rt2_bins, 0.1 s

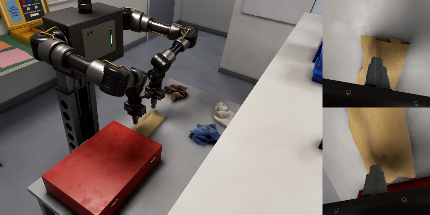R 379 -30 70, 1 5 -100, 100 -1 1, 0. L 375 145 70, 0 -4 -100, 100 -1 0, 0. Base. Camera 1002 -835 941, -40 69 -60, 83 55 7

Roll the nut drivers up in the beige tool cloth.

0 125 127 126 127 127 128 255 124 129 126 129 128 128 255 128 128 128
